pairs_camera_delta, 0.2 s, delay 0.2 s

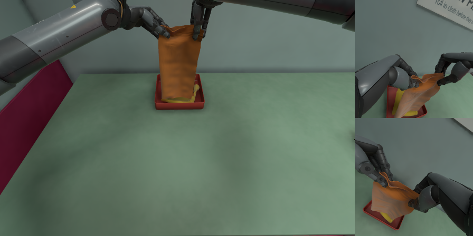R 57 -278 541, -14 66 74, -5 -75 66, 0, tips 16 35 124, 24 50 125, 6 50 125, -13 48 121. L -37 -279 537, 79 41 46, 1 74 -67, 0, tips 16 -40 125, 24 -53 126, 6 -53 126, -13 -48 121. Base. Head 0 49. Camera 536, 0 -66 -75

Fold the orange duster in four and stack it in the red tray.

R: position x=+1 y=+7 z=+9 rotation rx=+0.2 ry=+0.0 rz=+0.1 thumb thumb_x=+3 thumb_y=+22 thumb_z=-9 index index_x=-1 index_y=-13 index_z=-6 middle middle_x=+0 middle_y=-8 middle_z=-4 ring ring_x=+0 ring_y=+1 ring_z=+0 | L: position x=-1 y=+8 z=+9 rotation rx=+0.0 ry=-0.2 rz=-0.1 thumb thumb_x=+4 thumb_y=-25 thumb_z=-10 index index_x=-1 index_y=+15 index_z=-6 middle middle_x=+0 middle_y=+9 middle_z=-5 ring ring_x=+0 ring_y=+0 ring_z=+1 | base forward=+0 left=+0 turn_left=+0.0
